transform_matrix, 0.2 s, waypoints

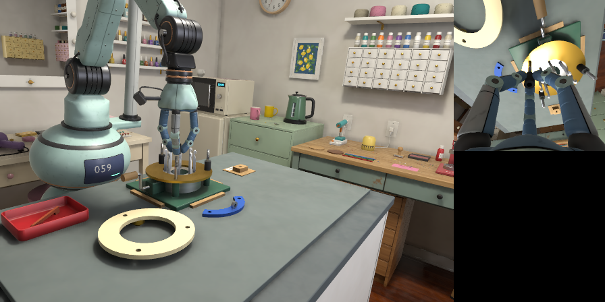R 500 -57 149, 0 0 -100, -64 77 0, 13, tips 0 -14 147, 13 8 147, -12 8 148. Base. Camera 1036 -553 334, -59 76 -25, 78 63 7
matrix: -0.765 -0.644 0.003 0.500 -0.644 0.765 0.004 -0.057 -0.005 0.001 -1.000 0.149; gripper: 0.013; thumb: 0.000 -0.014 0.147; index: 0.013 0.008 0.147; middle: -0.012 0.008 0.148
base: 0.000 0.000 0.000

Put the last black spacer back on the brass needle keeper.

matrix: -0.765 -0.644 0.004 0.500 -0.644 0.765 0.004 -0.056 -0.005 0.000 -1.000 0.144; gripper: 0.000; thumb: 0.000 -0.008 0.145; index: 0.004 0.003 0.142; middle: -0.004 0.003 0.144
